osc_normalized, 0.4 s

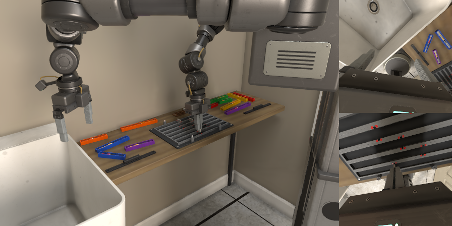R 349 -298 40, -8 5 -100, -55 -83 0, 3. L 608 177 225, 0 0 -100, 0 -100 0, 110. Base. Camera 99 782 597, 31 -86 -41, -94 -33 -2

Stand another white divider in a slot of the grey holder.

[0.003, 0.000, -0.020, 0.000, 0.000, 0.000, 1.00, 0.000, 0.000, 0.000, 0.000, 0.000, 0.000, -1.00, 0.000, 0.000, 0.000]
